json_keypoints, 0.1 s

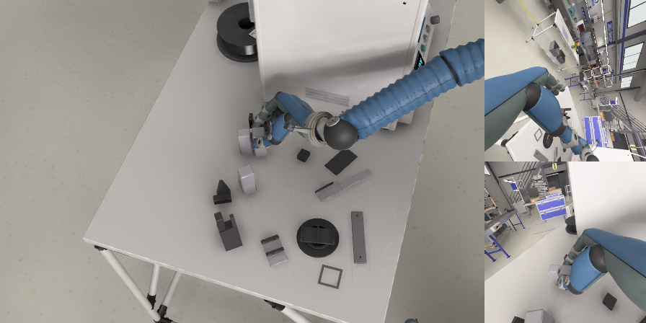R 1017 -296 1094, 63 22 -74, 32 -95 0, 16, tips 27 45 198, 28 103 200, 11 72 102, -18 69 90. L 616 261 1322, 59 -81 3, -75 -53 40, 154, tips 26 17 196, 37 -167 198, 7 -168 200, -22 -169 194. Camera 669 531 2386, 24 -48 -85, -94 -32 -9
{"right": {"points": [940.7, -321.5, 1183.1, 1010.7, -278.4, 1093.8, 1022.5, -312.9, 1093.9], "thumb": [26.7, 45.2, 197.5], "index": [28.3, 103.3, 199.6], "middle": [11.3, 71.8, 101.6], "ring": [-18.5, 69.2, 90.1]}, "left": {"points": [545.2, 358.0, 1318.6, 550.6, 215.1, 1357.3, 680.6, 306.7, 1287.6], "thumb": [26.5, 17.3, 196.4], "index": [37.1, -167.0, 198.5], "middle": [7.0, -167.7, 199.6], "ring": [-22.0, -168.6, 193.6]}}

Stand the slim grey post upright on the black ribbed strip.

{"right": {"points": [940.9, -321.6, 1184.4, 1010.7, -277.6, 1095.2, 1023.1, -314.1, 1095.2], "thumb": [26.7, 42.6, 197.5], "index": [28.3, 104.9, 199.6], "middle": [11.3, 71.9, 101.5], "ring": [-18.5, 68.9, 90.1]}, "left": {"points": [545.3, 358.0, 1318.7, 550.6, 215.1, 1357.2, 680.7, 306.6, 1287.6]}}
